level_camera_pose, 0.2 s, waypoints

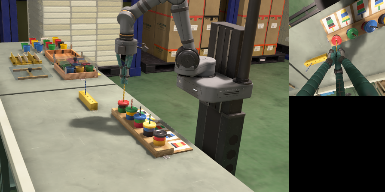R -61 526 1639, 0 100 -1, 72 -1 -69, 5. Base. Camera 706, 2 34 94, 100 -6 0
R485632660500600499572499431005 B500500500

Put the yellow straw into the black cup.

R485639660500600500573500432006
